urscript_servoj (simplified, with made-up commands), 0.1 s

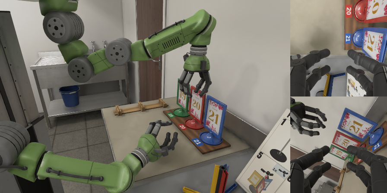R joints -17 -34 70 35 133 -60 48, 498 113 158, 47 87 13, 45 -11 -89, 31, tips 19 -24 146, 18 24 147, -18 24 146, -18 -24 146. L joints 4 19 82 13 67 -155 -88, 582 231 267, -2 0 -100, 87 49 -2, 32, tips 19 24 146, 18 -24 147, -18 -24 146, -18 24 146. Torso joints 783. Base. Camera 540 -463 541, -20 90 -40, 98 21 -2
right: servoj([-0.2959, -0.5890, 1.2131, 0.6150, 2.3163, -1.0473, 0.8336])
right: rq_move(191)
right: set_thumb([0.019, -0.024, 0.146])
right: set_index([0.018, 0.024, 0.147])
right: set_middle([-0.018, 0.024, 0.146])
right: set_ring([-0.018, -0.024, 0.146])
left: servoj([0.0672, 0.3358, 1.4337, 0.2272, 1.1617, -2.7112, -1.5402])
left: rq_move(190)
left: set_thumb([0.019, 0.024, 0.146])
left: set_index([0.018, -0.024, 0.147])
left: set_middle([-0.018, -0.024, 0.146])
left: set_ring([-0.018, 0.024, 0.146])
set_torso([0.783])
set_base([0.000, 0.000, 0.0000])

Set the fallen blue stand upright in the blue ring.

halt
